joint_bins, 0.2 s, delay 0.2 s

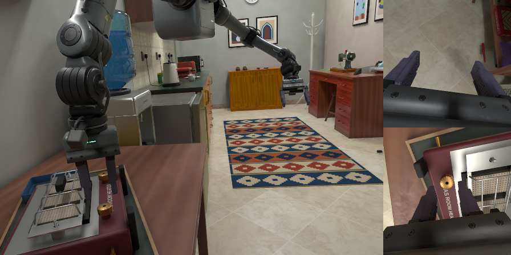R joints -20 104 -75 78 7 25 -31, 52 -763 134, 0 0 -100, -80 -61 -1, 40. L joints 44 55 -78 98 -33 9 -143, 443 139 140, 14 -73 -67, -99 -17 -3, 94. Torso joints 529. Base. Camera 403 -1167 378, -33 91 -25, 94 32 -8

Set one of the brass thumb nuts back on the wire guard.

128 119 133 121 122 128 124 108 128 128 128 128 128 128 128 255 128 128 128 128
